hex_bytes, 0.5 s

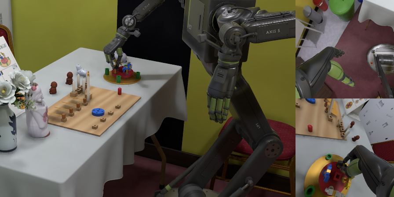R -115 830 2219, 9 100 2, -85 9 -52, 2, tips 14 31 123, 17 51 125, 6 45 62, -10 43 56, -22 42 51. L 264 606 1357, 37 83 42, 55 -56 62, 96, tips 15 12 123, 21 -106 124, 4 -106 125, -13 -107 122, -28 -104 102. Base. Camera 1635, 2 41 91, 100 -6 0

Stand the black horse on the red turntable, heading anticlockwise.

7F9802804800800800FFF8008008008008008008008008008008008008008008008078017FF800800800000800800800800800800800800800800800800800800800800800800
